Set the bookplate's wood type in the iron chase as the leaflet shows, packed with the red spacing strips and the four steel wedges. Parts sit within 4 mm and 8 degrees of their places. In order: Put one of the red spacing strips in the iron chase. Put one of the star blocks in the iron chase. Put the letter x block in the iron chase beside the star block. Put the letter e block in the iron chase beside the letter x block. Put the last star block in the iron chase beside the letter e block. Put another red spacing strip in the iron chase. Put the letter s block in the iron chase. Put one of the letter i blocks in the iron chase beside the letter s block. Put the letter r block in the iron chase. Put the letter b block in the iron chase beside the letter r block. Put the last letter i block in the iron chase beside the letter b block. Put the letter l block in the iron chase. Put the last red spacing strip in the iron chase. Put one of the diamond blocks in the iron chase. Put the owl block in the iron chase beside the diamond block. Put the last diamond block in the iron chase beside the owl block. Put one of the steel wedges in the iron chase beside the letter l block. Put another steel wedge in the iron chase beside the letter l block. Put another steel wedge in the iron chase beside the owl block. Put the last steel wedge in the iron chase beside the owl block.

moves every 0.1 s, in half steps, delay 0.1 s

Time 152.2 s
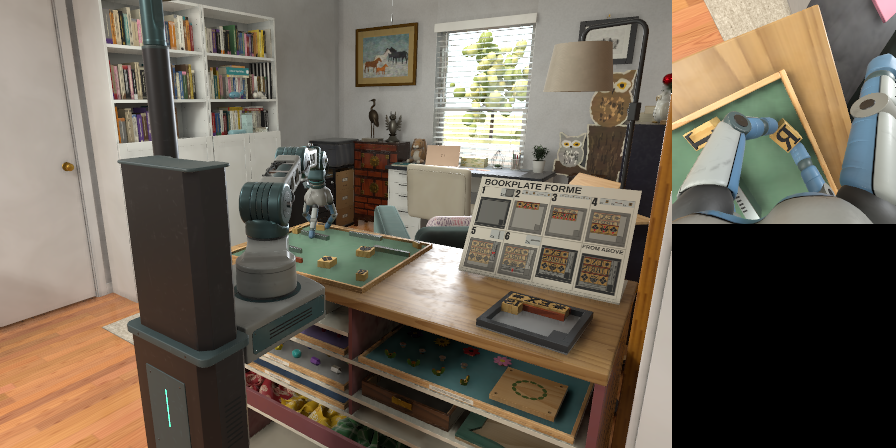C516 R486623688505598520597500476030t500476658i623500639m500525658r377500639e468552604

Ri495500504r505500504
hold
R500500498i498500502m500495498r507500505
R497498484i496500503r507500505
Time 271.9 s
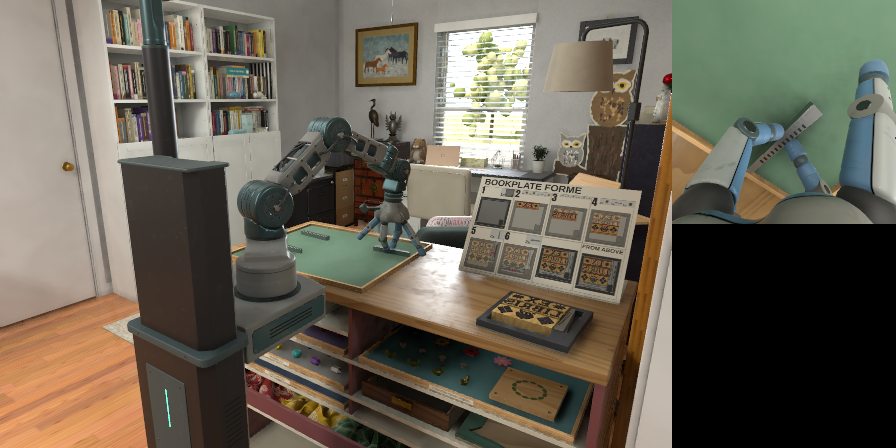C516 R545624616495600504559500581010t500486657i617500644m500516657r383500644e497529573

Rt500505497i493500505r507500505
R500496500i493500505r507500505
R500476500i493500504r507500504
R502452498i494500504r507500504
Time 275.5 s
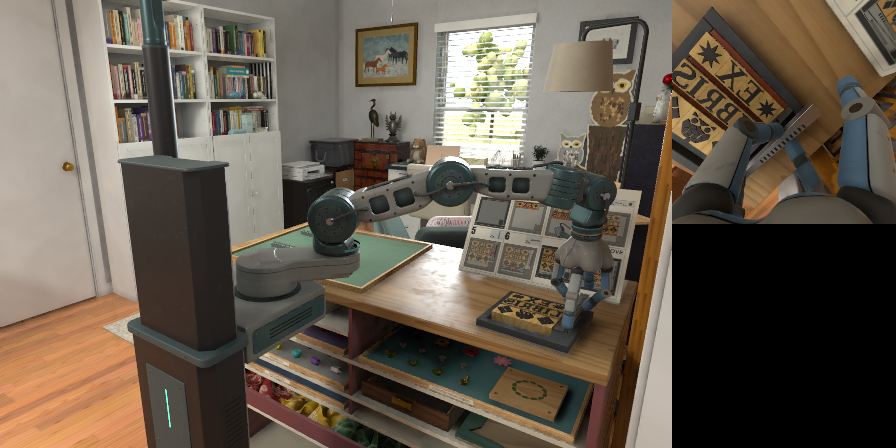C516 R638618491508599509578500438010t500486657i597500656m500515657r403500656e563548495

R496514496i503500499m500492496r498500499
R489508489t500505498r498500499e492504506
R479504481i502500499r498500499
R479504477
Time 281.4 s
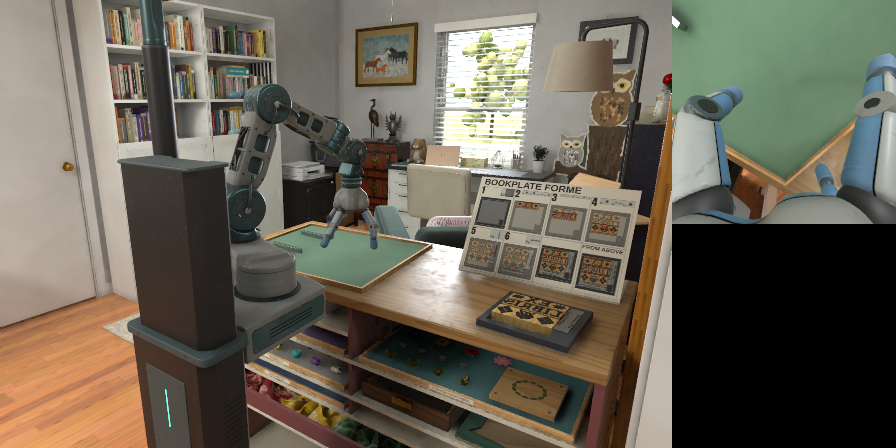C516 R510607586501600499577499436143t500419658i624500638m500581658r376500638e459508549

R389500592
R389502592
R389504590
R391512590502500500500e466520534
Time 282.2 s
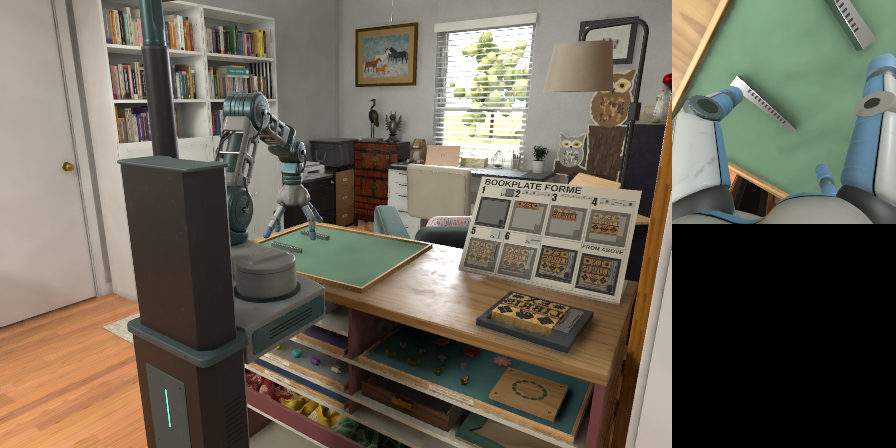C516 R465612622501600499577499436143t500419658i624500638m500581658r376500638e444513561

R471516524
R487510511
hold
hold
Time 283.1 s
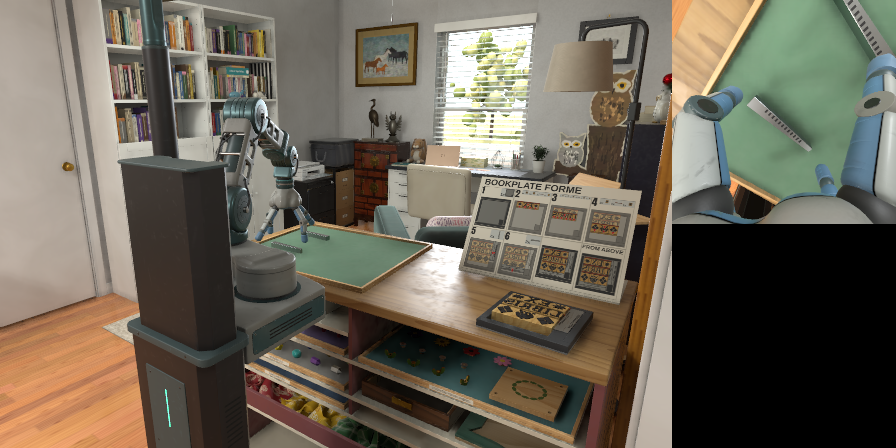C516 R459615627500600500577500436143t500419658i624500638m500581658r376500638e442516566

hold
hold
R500518500
R500536500
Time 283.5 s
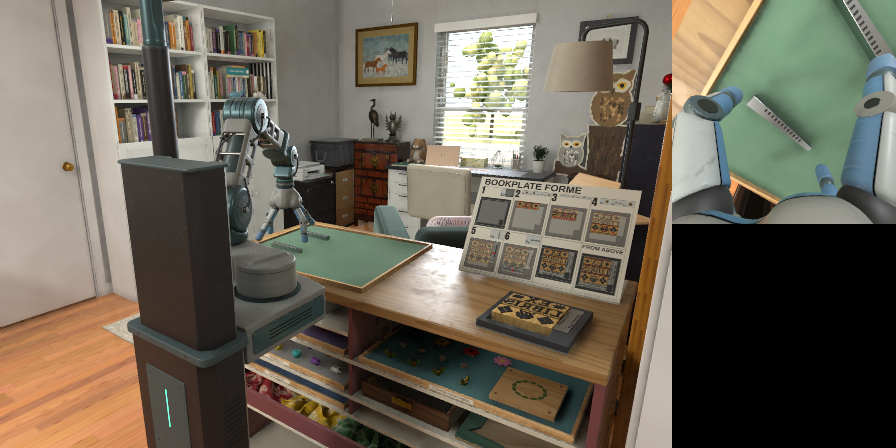C516 R460615627500600500577500436143t500419658i624500638m500581658r376500638e442516566

R500540500
R500532500
R500522498
R500514498t500505500m500496500
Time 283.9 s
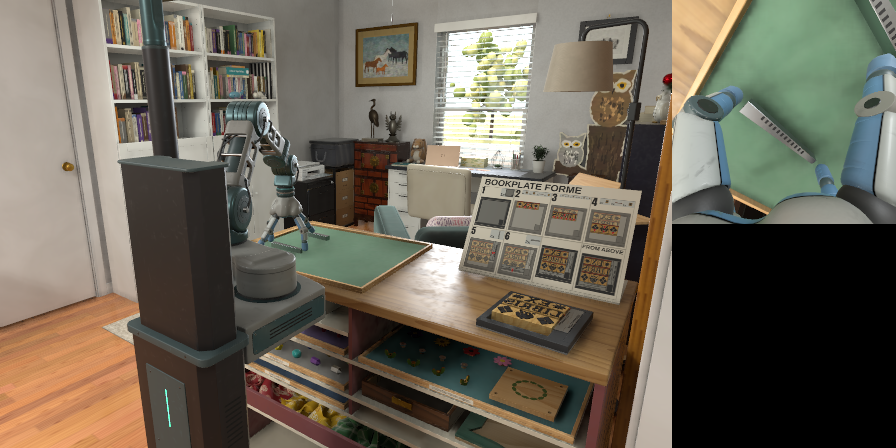C516 R459623627500600500577500436143t500419658i624500638m500581658r376500638e443518569

R500506500
Rt500504500m500496500
Rt500504500m500496500
Rt500505500m500496500
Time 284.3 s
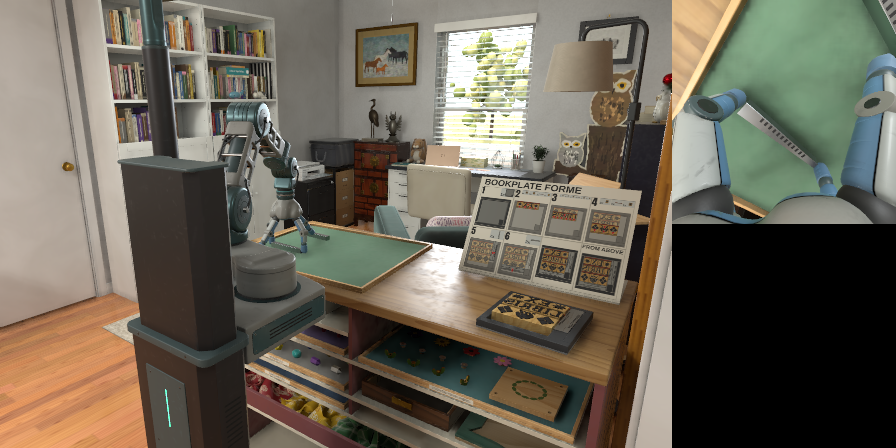C516 R459624627500600500577500436134t500424658i624500638m500577658r376500638e443519569

Rm500496500
Rt500499500m500496500
Rt500502500
Rt500506501i495500504m500492501r503500503
Rt500507501i493500506r506500506
Rt500507501m500492501r507500506
Ri493500505r507500506
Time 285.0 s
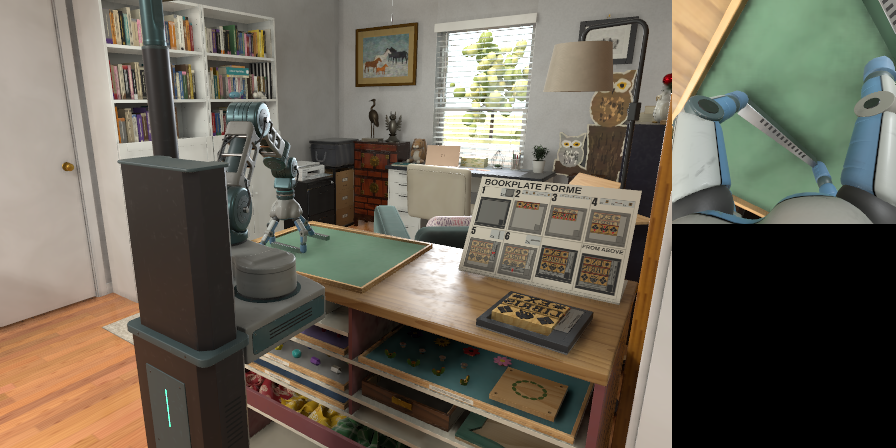C516 R459624627500600500577500436128t500427658i620500641m500574658r379500641e443519569

Rt500506500i493500505r506500505
Ri493500505r505500504
Ri493500505m500491501
R500496500i493500505
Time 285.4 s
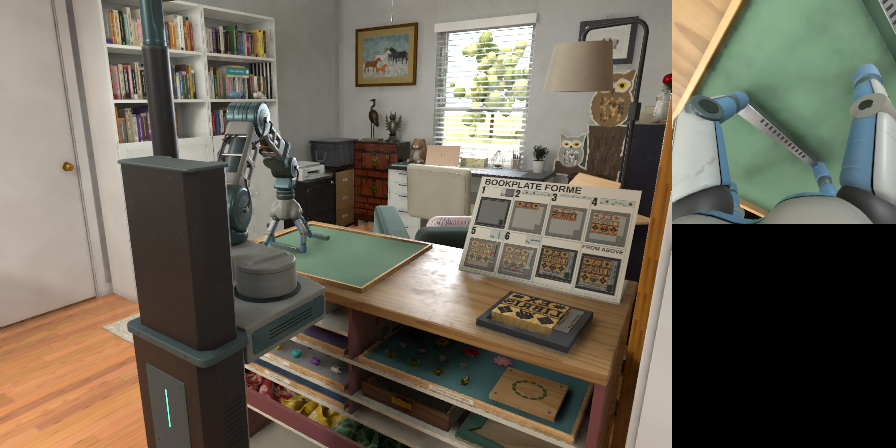C516 R459624627500600500577500436128t500427657i612500648m500574658r386500647e443519569

R500476500i493500504
R502452498
R509428490
R519420481
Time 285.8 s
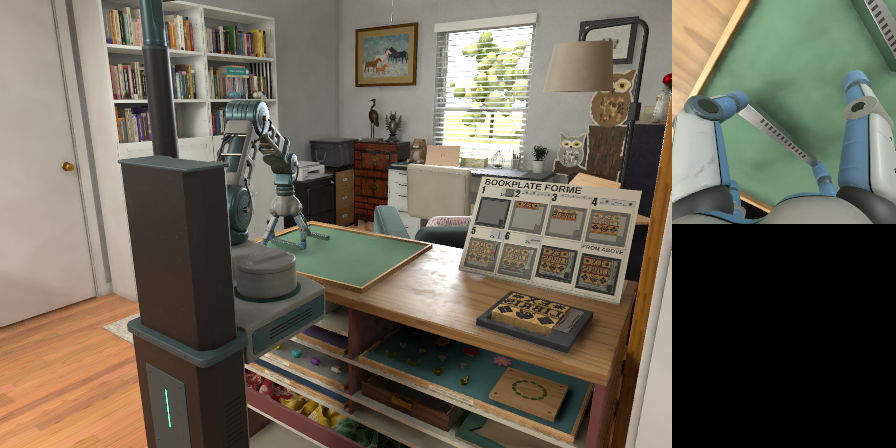C516 R460620627500600500577500436128t500427657i604500653m500574658r388500648e443517567

R536440464498502500500
R555468445496502498500
R574488424
R587496411498500498500e512486457
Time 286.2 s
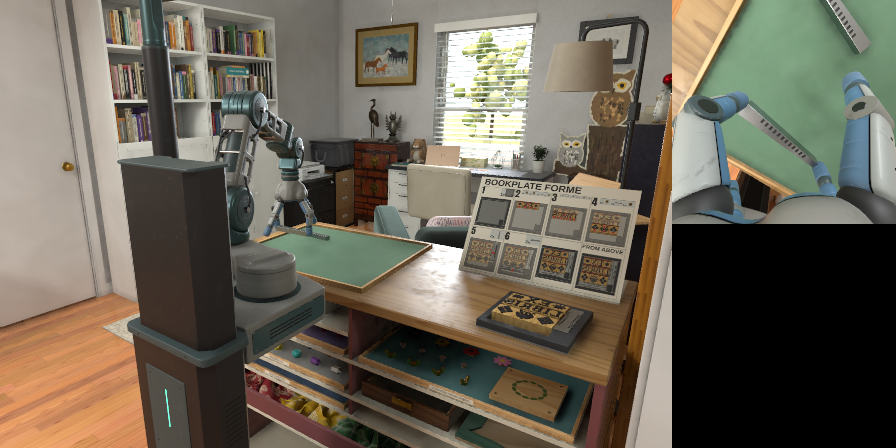C516 R467607620501600500577499436128t500427657i603500653m500574658r388500648e443511559

R595498401496500498500
R596498399
R600500399
R602500399498502498500
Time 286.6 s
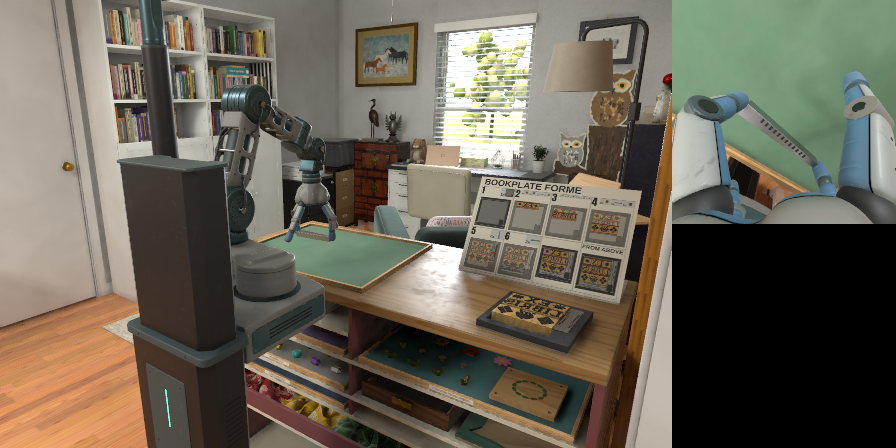C516 R486607600502600498577497436128t500427657i603500653m500574658r388500648e447508550

R600498399
R598498399
R600498399
R600498399
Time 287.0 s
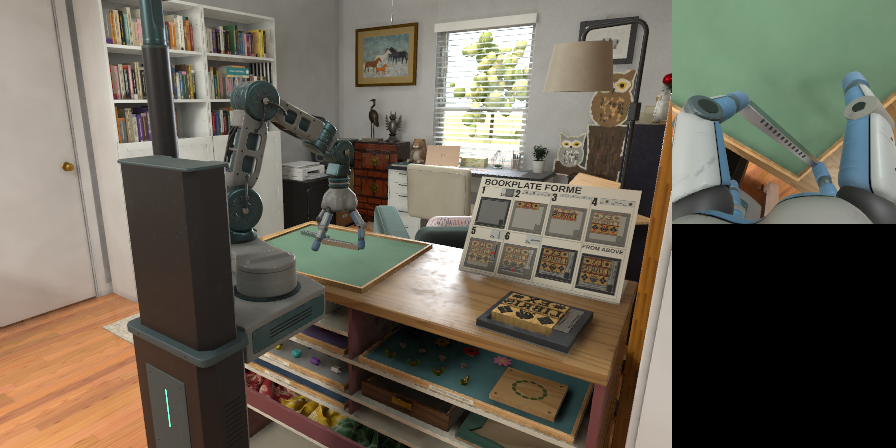C516 R508607579503600498576497436128t500427657i603500653m500574658r388500648e453506545

R600500397
R600500397e563512491
R600498399
R598498399
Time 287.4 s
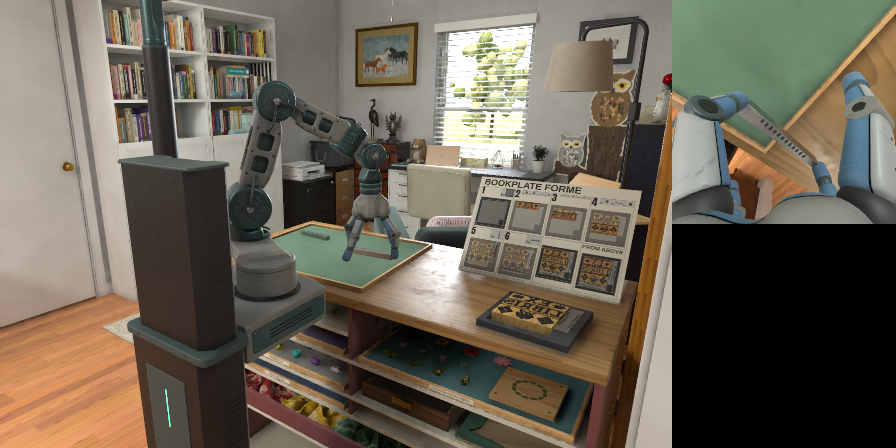C516 R529607557503600498576497435128t500427657i603500653m500574658r388500648e465507544

R600498399
R600500399
R598498399
R598498399
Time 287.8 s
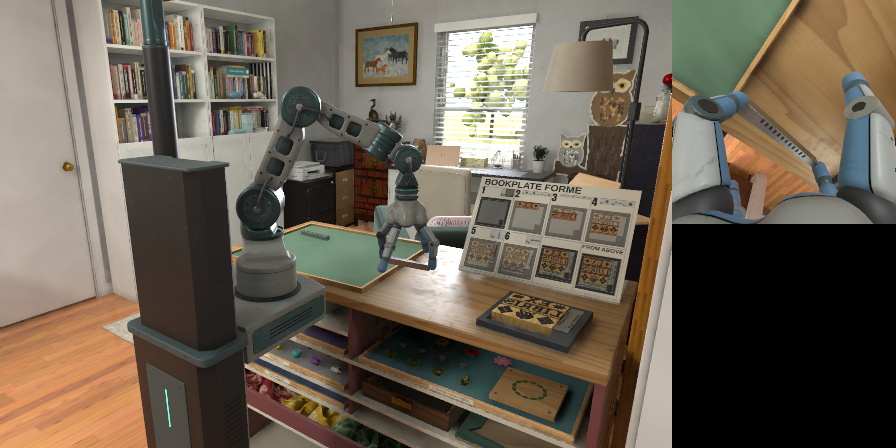C516 R550607536503600498576497436128t500427657i603500653m500574658r388500648e483510540

R600498399
R600500399e592538457
R598502399
R598506399
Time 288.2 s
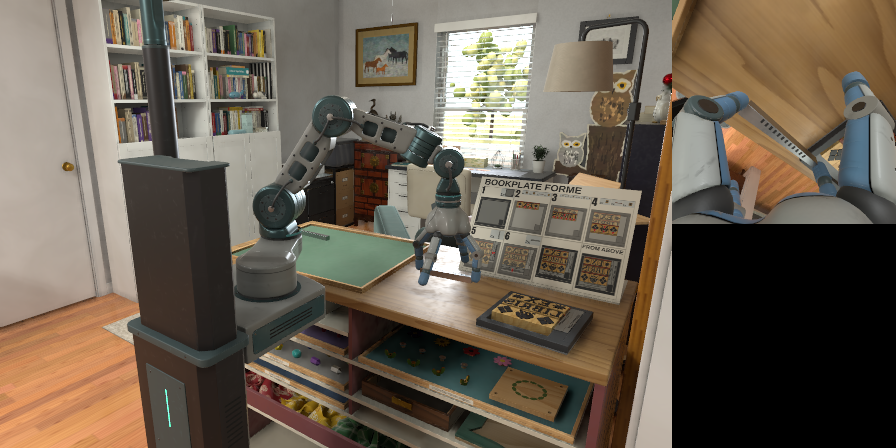C516 R571607514502600498576497435128t500427657i603500653m500574658r388500648e504517532

R597514401
R593524405
R578532420
R564534435
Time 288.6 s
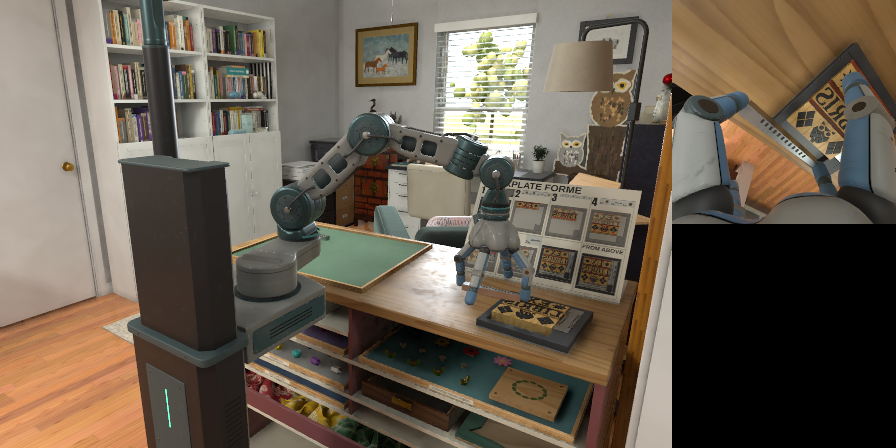C516 R592610493502600498576497435128t500427657i603500653m500574658r388500648e525526520

R544528458
R527518475
R511508491
R502502498498502498500
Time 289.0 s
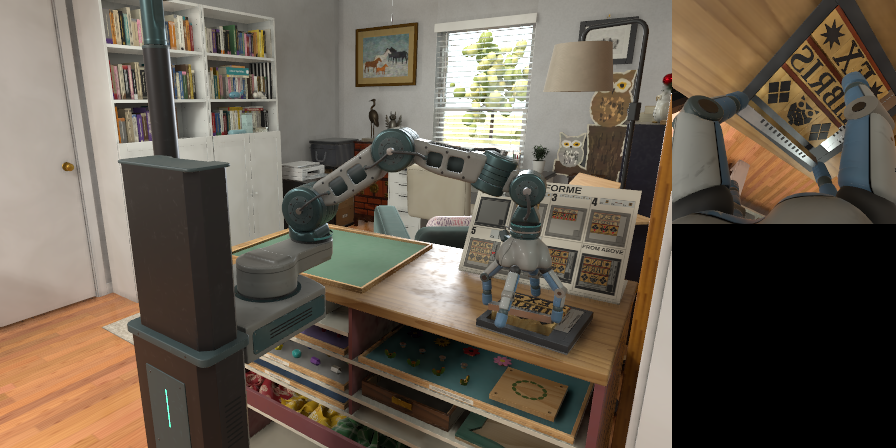C516 R602616483502600498576497435128t500428657i603500653m500574658r388500648e536533512

hold
hold
hold
hold
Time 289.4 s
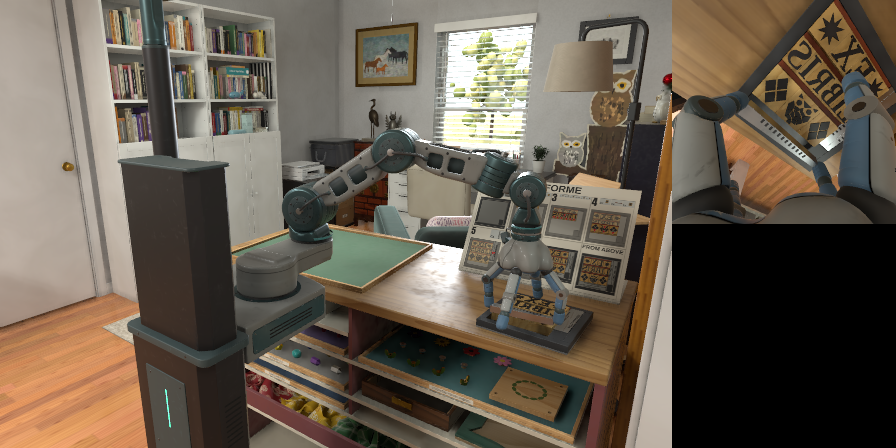C516 R603617483503600497576495435128t500428657i603500653m500574658r388500648e536533512

R500508502t500505501m500492501
R500518504i501500499m500493501r499500499
R500520504t500504501i503500499
R498516502t500504500i504500498m500494500r498500498e500516502
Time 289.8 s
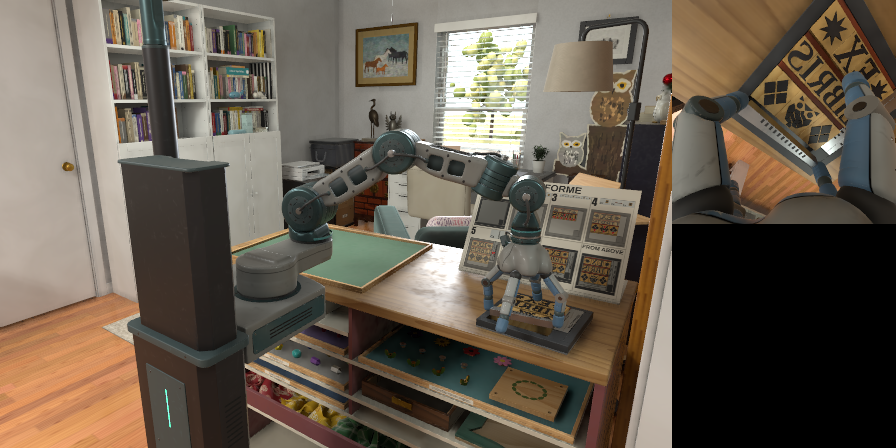C516 R603619483503600497576495435128t500427658i603500653m500574658r388500648e537534513

R496508504i504500498e500510502
R494502506i503500498r498500498
R498500504504500504500t500503500i503500498m500494501r498500498
R500500500506500506500r499500499
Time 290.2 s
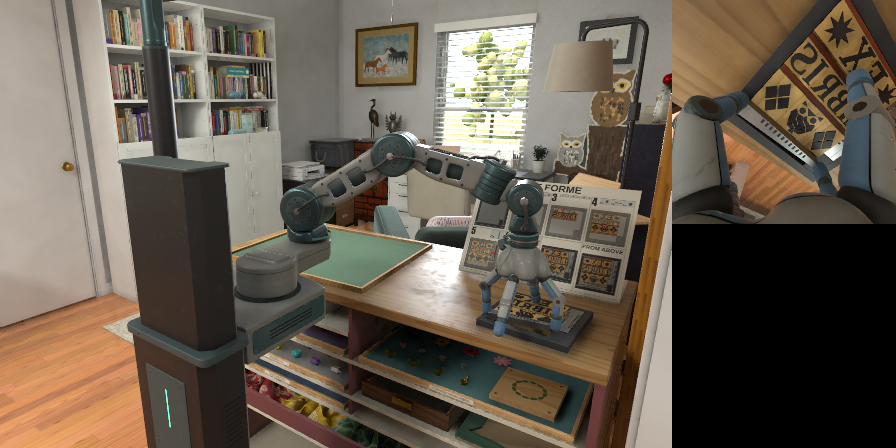C516 R602621484503600497576496435128t500428657i608500650m500575657r386500646e536536513

R504502500504500506500i502500499r503500502
R504504504t500503500m500494500r504500503
Rt500503500i501500499m500496500
R502502502t500504500i501500499m500496500
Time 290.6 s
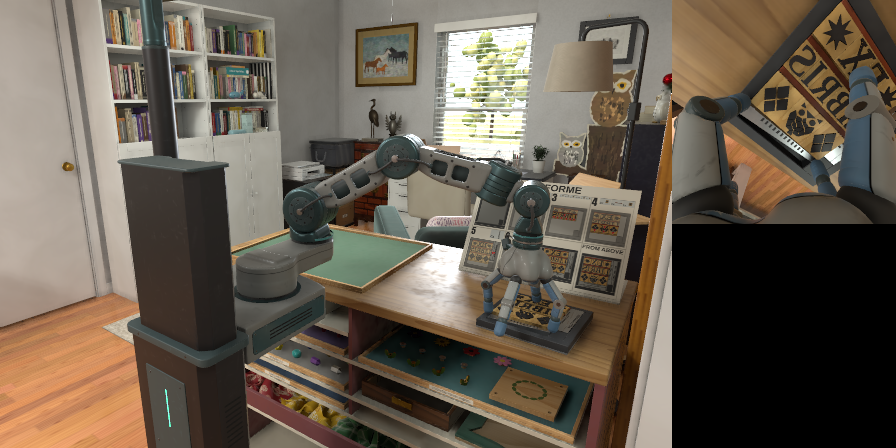C516 R602622484499600499576500435119t500431657i610500649m500569658r388500648e539537512

Rt500504500m500495500
Rt500504500
Rt500504500m500495500
R500500500t500505500m500495500
Rt500505500m500495500
Rt500505500m500495500
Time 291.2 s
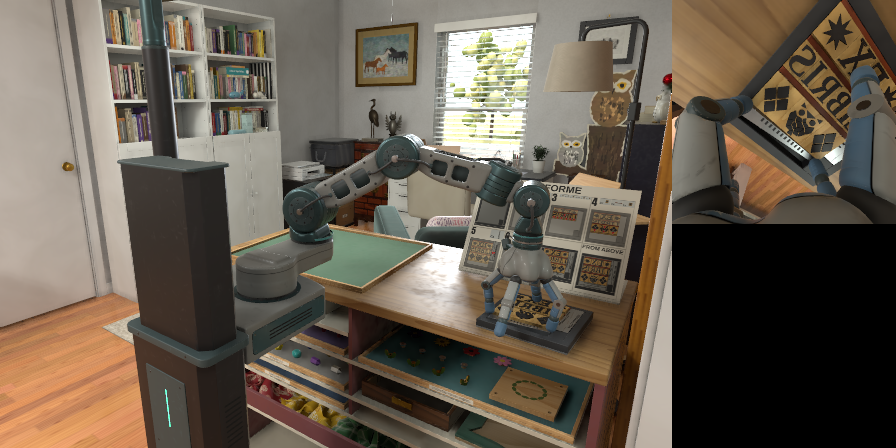C516 R602622484500600499576500435111t500435657i611500648m500565658r389500648e539537512

Rt500504500m500495500
Rt500505500m500495500
Rm500495500
Rt500504500m500495500
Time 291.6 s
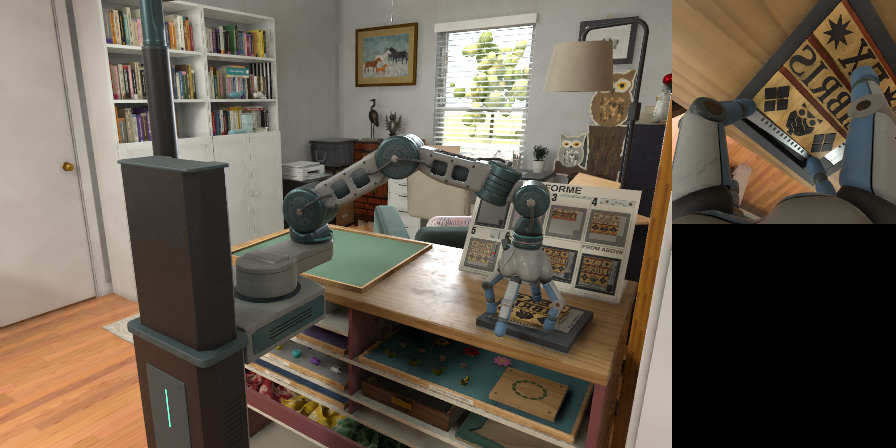C516 R602622484500600499576500435101t500440657i611500648m500560658r389500648e539537512

Rt500504500m500495500
Rt500504500m500495500
Rt500504500m500495500
Rt500504500m500495500
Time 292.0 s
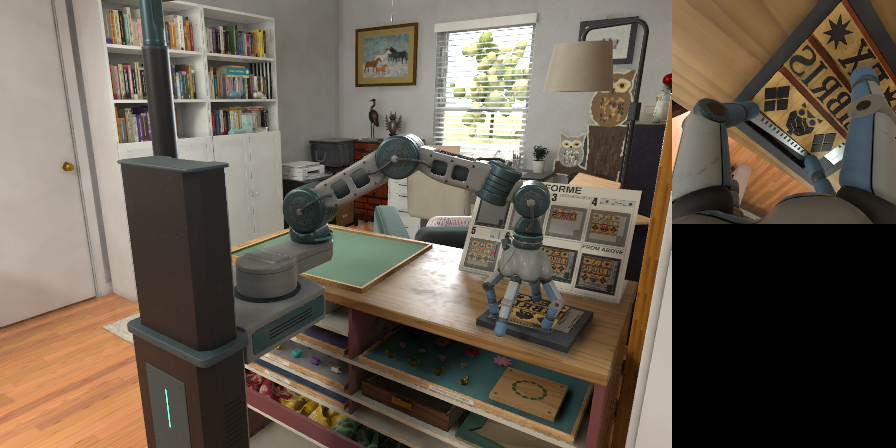C516 R602622484500600499576500435092t500445657i611500648m500555658r389500648e539537512

Rt500504500m500495499
Rt500504500m500495499
Rt500504500
Rt500504500m500496500
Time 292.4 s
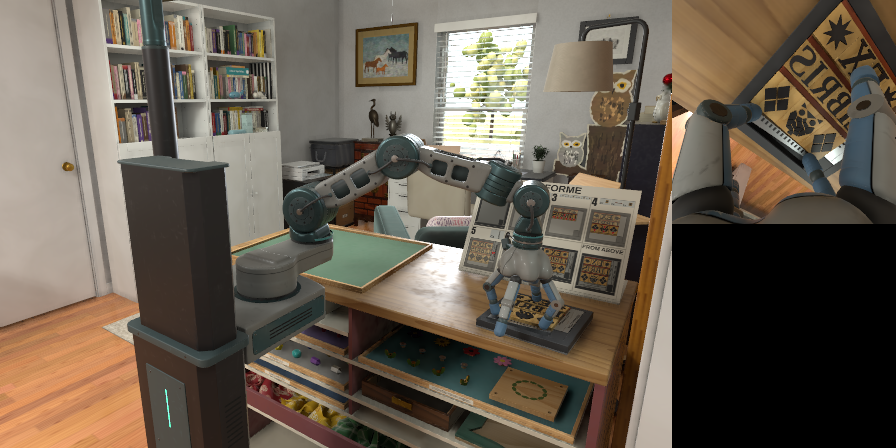C516 R602622484500600499576500435083t500449657i611500648m500551657r389500648e539537512

Rt500504500
Rt500504500m500496500
Rt500504500
R502488500t500501500i502500499m500499500r498500498
R502468500t500496500i507500495m500504500r493500494
R496446508t500491500i511500491m500509500r488500491
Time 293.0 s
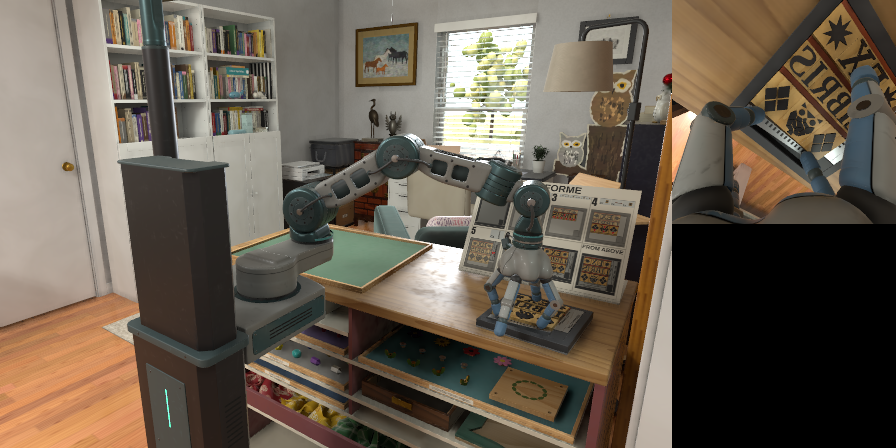C516 R603621484500600499576500435074t500454657i612500648m500547657r389500648e539536512

R487434517t500497500i511500491m500503500
R474444537t500489500i507500494m500512500r493500494
R461468556t500479500m500522500
R448486579t500474500m500528500
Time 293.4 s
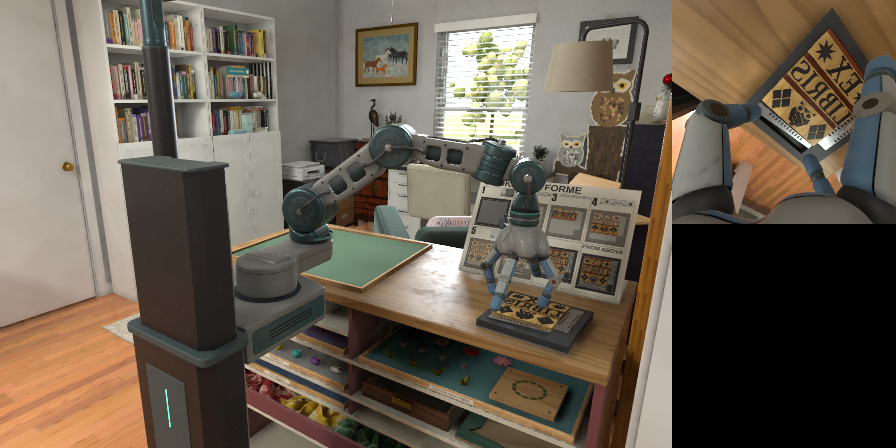C516 R600609488500600499576500435088t500446657i623500639m500553657r377500639e534530515

R435494599t500481500m500521500
R426498610m500511500
R424500616502500500500
R422500616e419474558
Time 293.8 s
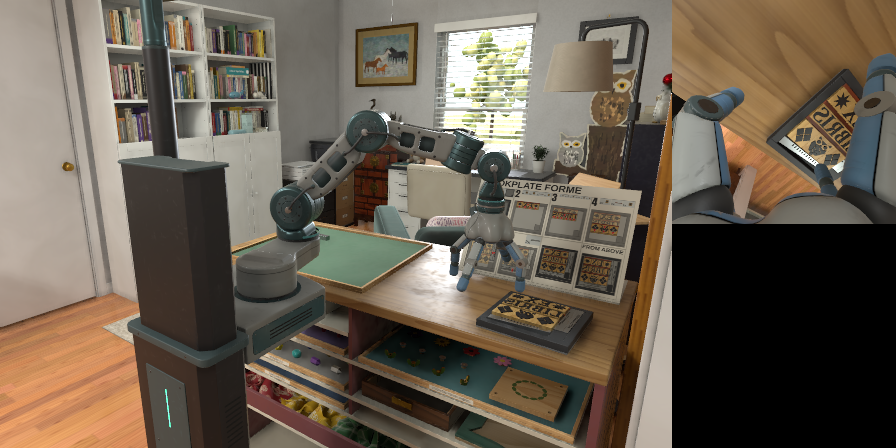C516 R585607511500600499576499435142t500419658i624500638m500581657r376500638e515521530

R422500616e421478552
R422500616e425478548
R424498616500500502500e427478546
R424500616e434484541
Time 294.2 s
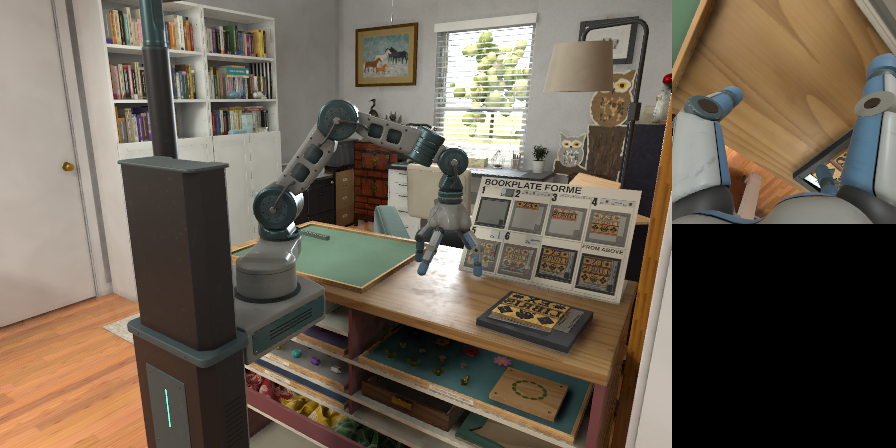C516 R570607532501600500576499434143t500419658i624500638m500582657r376500638e502517538

R424500618e434486539
R422498618e438488535
R422500616
R424500616
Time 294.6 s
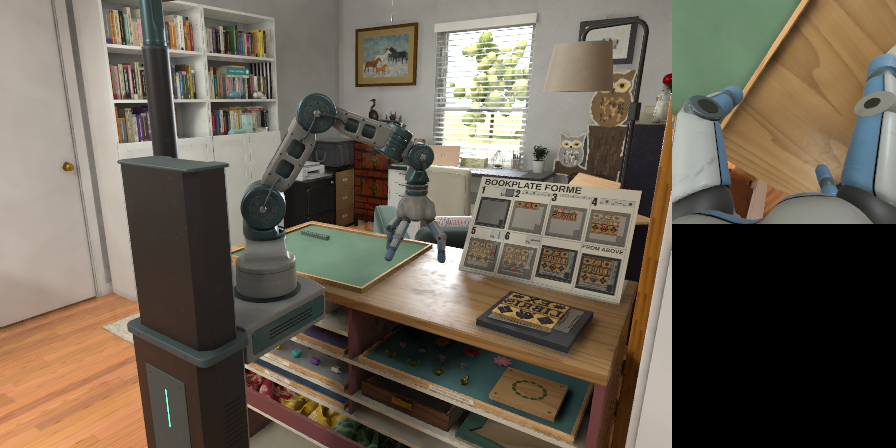C516 R553607557500600500575500434143t500419658i624500638m500582657r376500638e487514547

R424500616
R422500616
R422500616
R424498616
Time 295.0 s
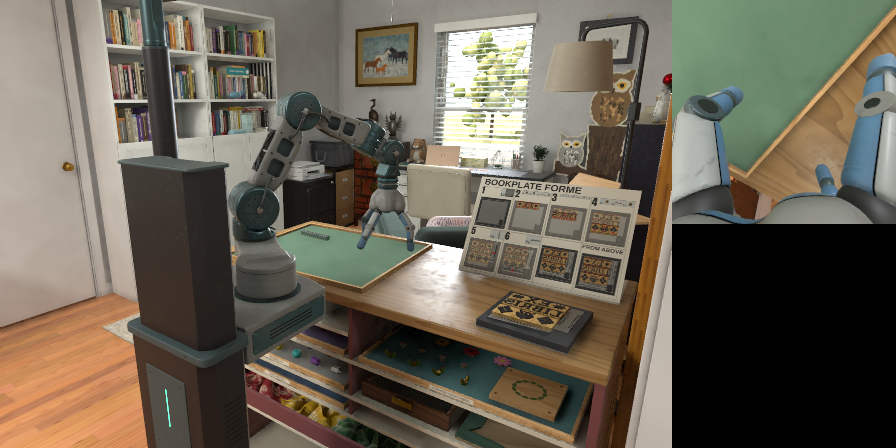C516 R537607582500600500575500434143t500419658i624500638m500582657r376500638e477513554

R424500616
R424500616e472518543
R424500618502500500500
R422500616
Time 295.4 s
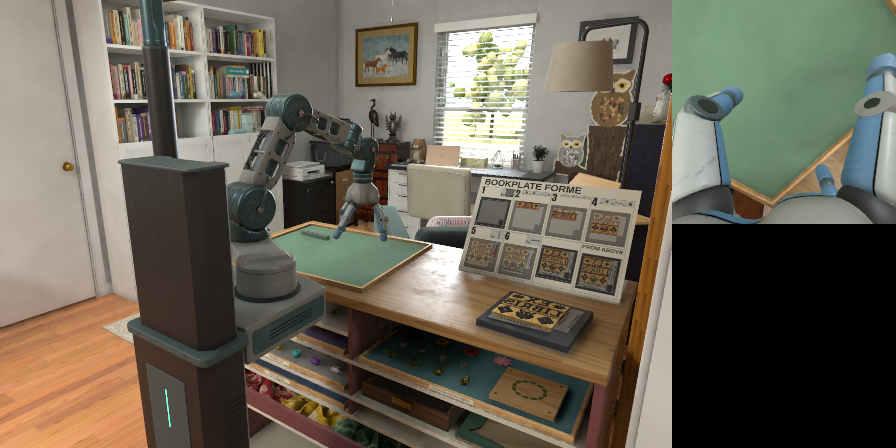C516 R520607607500600499575500434143t500419658i624500638m500582657r376500638e470515562

R424500616
R424502616
R424504616
R424510616
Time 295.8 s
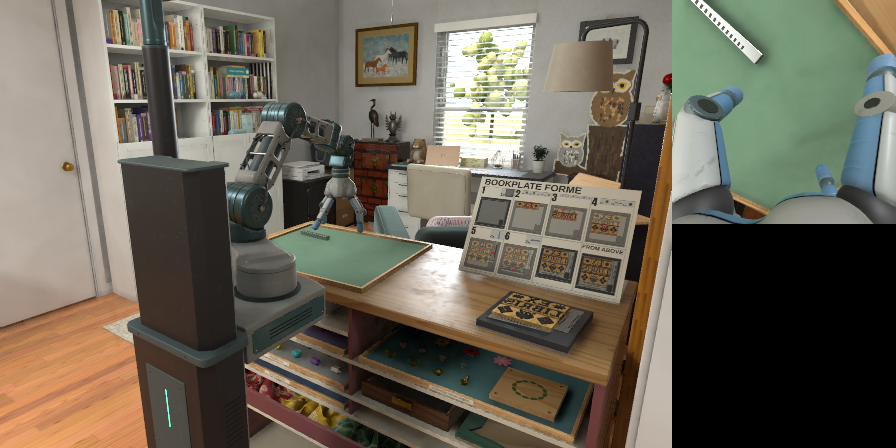C516 R503607631500600499575500434143t500419658i624500638m500582657r376500638e466520574

R428518612
R437526599502500500500e488560565
R448530581
R463526558
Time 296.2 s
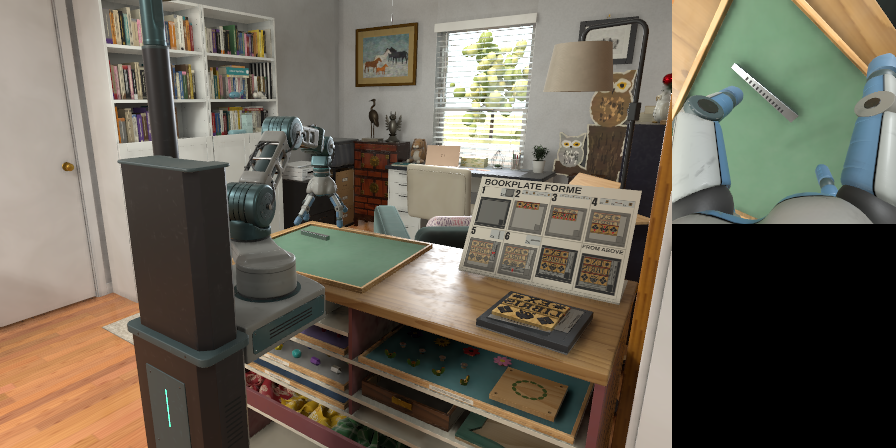C516 R487611655500600499575499434143t500419658i624500638m500582657r376500638e463531588

R480518537
R493510518
R500504506
hold
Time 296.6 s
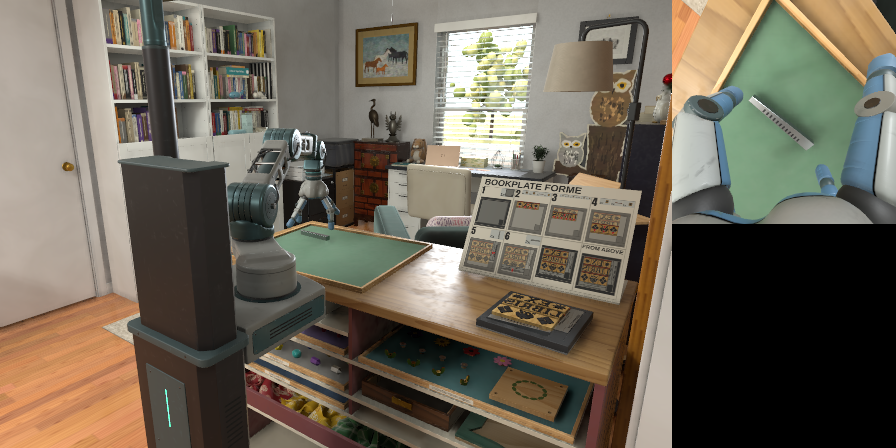C516 R481615663500600500575500434143t500419658i624500638m500581657r376500638e462538595

R502500500
hold
R500514498
R498530498
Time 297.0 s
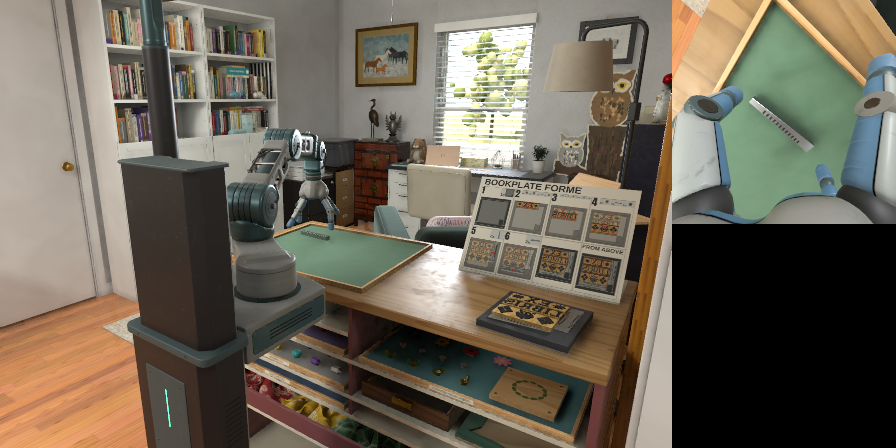C516 R481615664500600500575500434143t500419658i624500638m500581657r376500638e462538595

R498538498
R498534500
R500526500
R500518500t500502500m500498500
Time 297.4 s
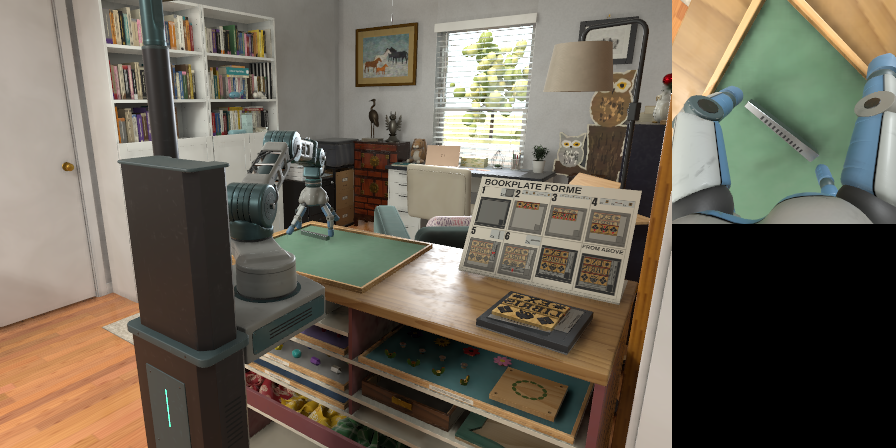C516 R481622663500600500575500434143t500419658i624500638m500581657r376500638e462540596

Rt500504500m500495500
Rt500504500m500495500
Rt500504500m500495500
R500500498t500504500m500495500
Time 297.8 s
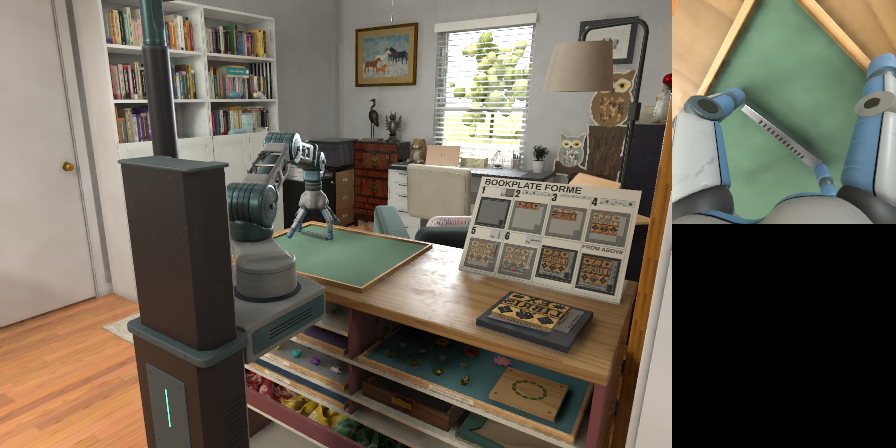C516 R481624663500600500575500434136t500422658i624500638m500578657r376500638e462540596

Rt500504500m500495500
Rt500504500m500495500
Rt500501500m500498500
Rt500504500i497500503m500493501r502500502
Rt500505501i493500506m500491501r506500505
Rt500507501m500490501r507500506
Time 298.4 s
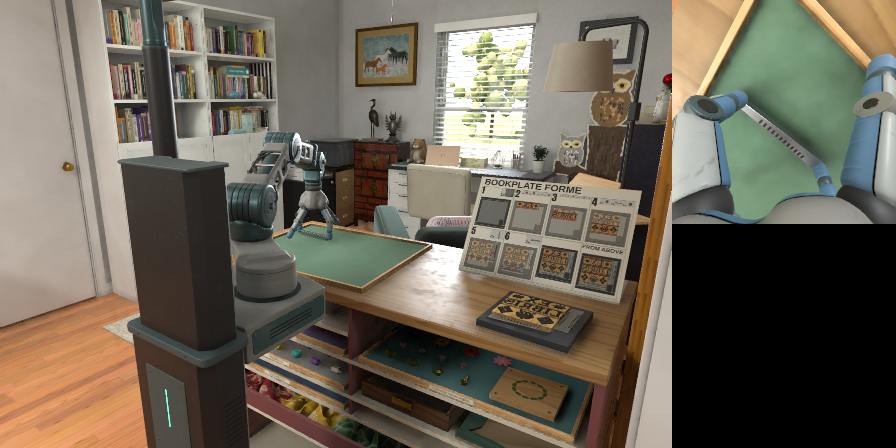C516 R481624663500600500575500434128t500426657i623500639m500573657r377500639e462540596

Ri493500505r507500506
Ri493500505r507500505
Ri493500505m500490501r507500505
Ri493500505r506500504
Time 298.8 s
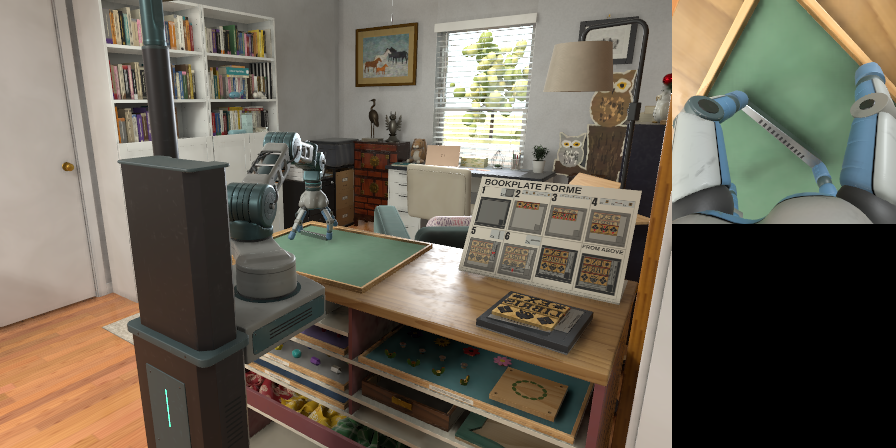C516 R481624663500600500575500434128t500426658i614500646m500573657r386500646e462540596

Ri493500505r507500505
R500482500i493500504r507500504
R502460500
R506434494
